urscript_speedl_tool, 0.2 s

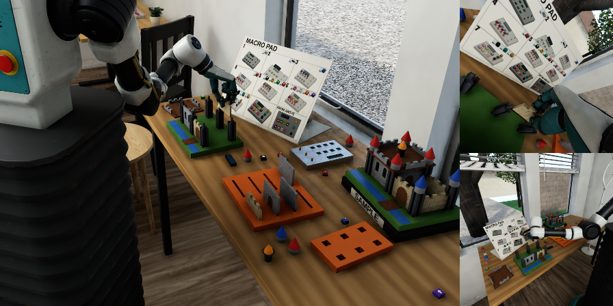R -16 592 1365, 12 97 -19, 91 -3 41, 1, tips 15 39 125, 24 55 125, 6 56 125, -10 42 56, -22 42 51. Base. Camera 728, 0 50 87, 100 0 0

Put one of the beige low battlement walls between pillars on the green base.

speedl(in_tool([0.006, -0.001, 0.030, 0.00, 0.00, 0.00]), a=5)
rq_move(255)
set_thumb([0.000, 0.000, 0.000])
set_index([0.000, 0.000, 0.000])
set_middle([0.000, 0.000, 0.000])
set_ring([0.000, 0.000, 0.000])
set_little([0.000, 0.000, 0.000])
set_base([0.000, 0.000, 0.00])
